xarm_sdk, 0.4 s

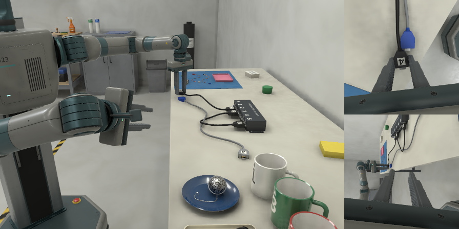R 701 118 184, -32 87 -38, 14 -36 -92, 34. L 275 706 33, 0 0 -100, -19 -98 0, 33. Camera 1267 -336 484, -66 65 -37, 71 71 -2
right.set_servo_cartesian([701.4, 118.3, 183.9, -112.4, -0.2, 20.3])
right.set_gripper_position(227)
left.set_servo_cartesian([274.5, 705.8, 32.7, -180.0, -0.1, -11.2])
left.set_gripper_position(218)

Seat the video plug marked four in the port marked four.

right.set_servo_cartesian([669.3, 167.5, 166.8, -112.2, -0.3, 17.5])
left.set_servo_cartesian([299.0, 611.7, 69.0, -180.4, 0.5, 12.2])
left.set_gripper_position(151)
